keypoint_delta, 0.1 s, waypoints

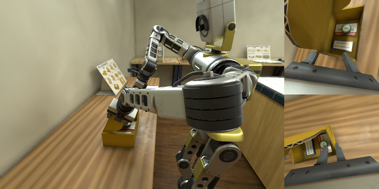R -64 343 757, -48 87 4, 11 1 99, 24. L -119 360 542, -38 77 51, 88 48 -8, 73. Base. Camera 517, 0 40 92, 100 1 0

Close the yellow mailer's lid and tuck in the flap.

R500470560519504439481496521 L505505500484496501504500499 B500500500
